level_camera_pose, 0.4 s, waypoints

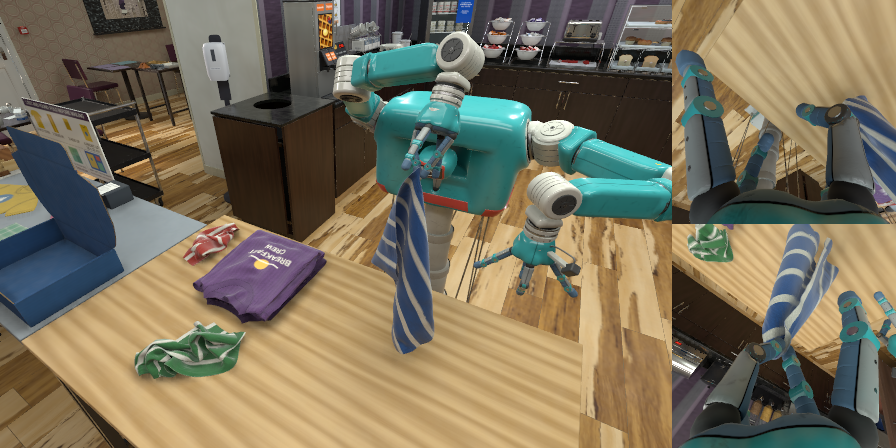R 163 298 640, -30 89 -34, 77 1 -64, 0, tips 0 -7 125, 75 0 122, 0 5 127, -75 0 122. L 390 535 570, 0 100 0, -49 0 -87, 39, tips 0 27 123, 93 0 112, 0 -26 123, -95 0 110. Base. Camera 1590, -1 55 84, 100 2 0
R541575410470589466577501436000t500500500i500500500m500500500r500500500 L597634393500600500451500413039t500500500i500500500m500500500r500500500 B500500500

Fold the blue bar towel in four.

Rt500528479i501500500m500456464 L597634393500600500451500413040i503500497m500499500r498500498
